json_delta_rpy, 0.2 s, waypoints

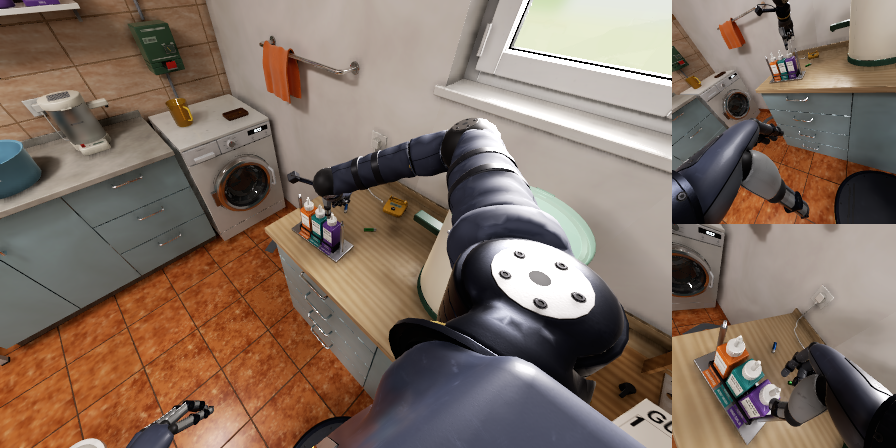R 555 -466 191, 6 3 -100, 47 -88 0, 22, tips 15 21 124, 15 73 125, 7 43 74, -10 40 66, -21 39 59. L 302 120 146, -18 -29 -94, -66 74 -10, 96, tips 15 12 123, 21 -106 124, 4 -106 125, -13 -107 122, -28 -104 102. Base. Head -44 47. Camera 107 -55 775, 49 -47 -73, -69 -72 0

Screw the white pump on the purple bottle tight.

{"right": {"position": {"x": 0.1, "y": -0.1, "z": 4.8}, "rotation": {"roll": 0.0, "pitch": 0.1, "yaw": 0.0}, "thumb": {"thumb_x": -0.2, "thumb_y": -0.6, "thumb_z": -0.2}, "index": {"index_x": 0.6, "index_y": -0.4, "index_z": 0.0}, "middle": {"middle_x": 0.0, "middle_y": 0.1, "middle_z": 0.2}, "ring": {"ring_x": 0.0, "ring_y": 0.1, "ring_z": 0.1}, "little": {"little_x": 0.8, "little_y": 0.2, "little_z": 0.7}}, "left": {"position": {"x": 0.3, "y": 0.1, "z": 0.1}}, "base": {"forward": 0.1, "left": 0.0, "turn_left": 0.0}}
